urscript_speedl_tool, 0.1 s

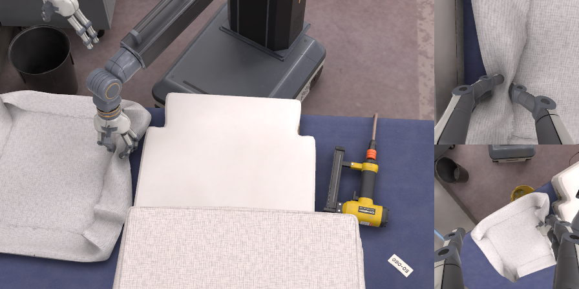R -408 1414 1141, 0 100 0, 83 0 -55, 126, tips 0 -75 146, 12 74 147, -12 74 147. L -315 1690 948, 0 98 -21, -100 2 8, 11, tips 0 6 146, 12 -12 146, -12 -33 147. Camera 1709, -2 87 49, 100 3 0

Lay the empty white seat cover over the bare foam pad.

speedl(in_tool([0.000, 0.001, 0.000, 0.00, 0.00, 0.00]), a=5) # right
rq_move(0) # right
set_thumb([0.000, 0.000, 0.000]) # right
set_index([0.000, 0.000, 0.000]) # right
set_middle([0.000, 0.000, 0.000]) # right
speedl(in_tool([0.000, -0.001, 0.000, 0.00, 0.00, 0.00]), a=5) # left
rq_move(255) # left
set_thumb([0.000, -0.012, -0.001]) # left
set_index([0.000, 0.019, 0.000]) # left
set_middle([0.000, -0.012, -0.008]) # left
